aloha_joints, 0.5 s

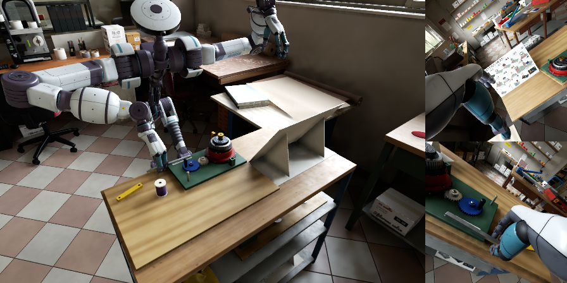R joints 134 64 -117 134 46 -65 81, 613 -213 42, 0 0 -100, 100 4 0, 16, tips 21 38 153, 30 74 155, 6 76 155. L joints 124 94 -48 122 97 -96 30, 477 483 424, 0 0 -100, -100 0 0, 119, tips 21 14 152, 30 -130 154, 6 -130 154. Torso joints 390. Base. Camera 1467 -424 746, -72 41 -56, 49 87 0
[2.165, 1.639, -0.835, 2.137, 1.684, -1.678, 0.519, 1.00, 0.021, 0.014, 0.152, 0.030, -0.130, 0.154, 0.006, -0.130, 0.154, 2.343, 1.113, -2.049, 2.344, 0.795, -1.128, 1.417, 0.14, 0.021, 0.038, 0.153, 0.030, 0.074, 0.155, 0.006, 0.076, 0.155, 0.390, 0.000, 0.000, 0.000]

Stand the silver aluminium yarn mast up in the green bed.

[2.165, 1.639, -0.835, 2.137, 1.684, -1.678, 0.518, 1.00, 0.021, 0.014, 0.152, 0.030, -0.130, 0.154, 0.006, -0.130, 0.154, 2.343, 1.112, -2.049, 2.344, 0.795, -1.129, 1.417, 0.00, 0.021, 0.043, 0.153, 0.030, 0.068, 0.155, 0.006, 0.067, 0.155, 0.390, 0.000, 0.000, 0.000]
